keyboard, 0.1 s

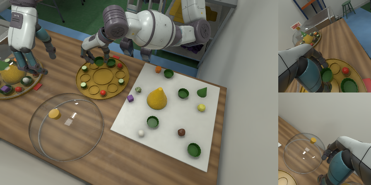R -315 387 341, 0 100 0, -27 0 -96, 48, tips 21 24 153, 34 92 155, 9 92 154. L -187 536 493, 1 100 0, 100 -1 -7, 45, tips 22 -25 153, 33 -89 154, 9 -90 154. Base. Camera 624, 2 87 50, 100 -3 0

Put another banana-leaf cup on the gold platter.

L> a12 f10 w8 e1 x15
